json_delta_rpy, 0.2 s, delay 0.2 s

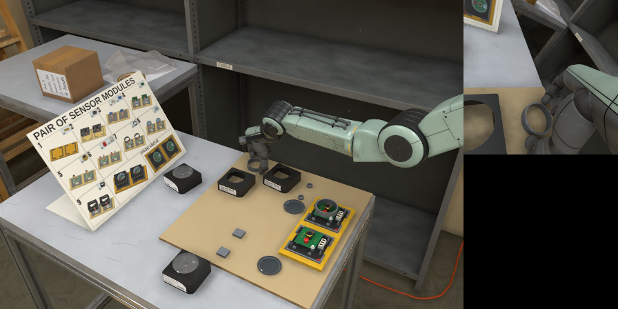R 742 -344 25, 1 -2 -100, 59 -81 2, 42, tips 18 14 144, 19 98 144, 8 53 90, -14 48 80. Base. Camera 416 696 829, 30 -76 -58, -94 -34 -3

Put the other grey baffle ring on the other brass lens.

{"arm": {"position": {"x": -0.2, "y": -0.1, "z": -2.0}, "grip": 0.26, "thumb": {"thumb_x": 0.0, "thumb_y": 1.3, "thumb_z": 0.1}, "index": {"index_x": 0.4, "index_y": -1.6, "index_z": 0.4}}}
